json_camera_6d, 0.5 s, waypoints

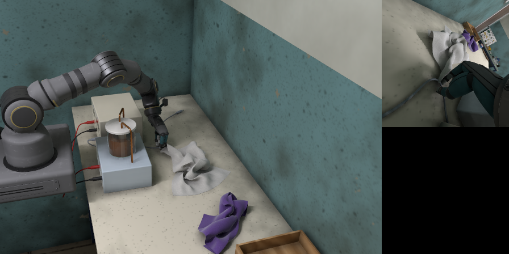R -116 69 1524, -15 86 48, 54 48 -69, 2, tips 13 28 104, 14 49 105, 5 37 62. Base. Camera 836, 4 -87 -50
{"arm": {"position": [-0.116, 0.069, 1.524], "rotation": [0.829, -0.157, 0.537, 0.539, 0.479, -0.693], "gripper": 0.002, "thumb": [0.013, 0.028, 0.104], "index": [0.014, 0.049, 0.105], "middle": [0.005, 0.037, 0.062]}, "base": [0.000, 0.000, 0.000]}

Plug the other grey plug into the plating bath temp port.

{"arm": {"position": [-0.116, 0.056, 1.516], "rotation": [0.847, -0.147, 0.510, 0.508, 0.506, -0.697], "gripper": 0.002, "thumb": [0.013, 0.029, 0.104], "index": [0.013, 0.050, 0.105], "middle": [0.005, 0.036, 0.063]}, "base": [0.000, 0.000, 0.000]}
